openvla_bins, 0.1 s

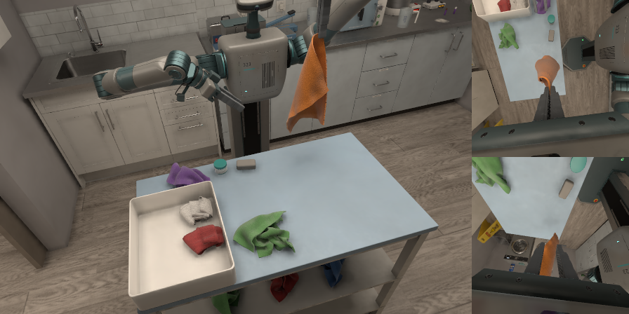R 10 -186 1076, 73 38 57, -25 -62 74, 30. L 279 -405 984, 8 75 65, -26 -62 74, 3. Base. Camera 1761, -7 -75 -66

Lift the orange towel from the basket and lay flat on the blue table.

128 128 128 128 128 128 60 128 128 128 128 128 128 5 128 128 128
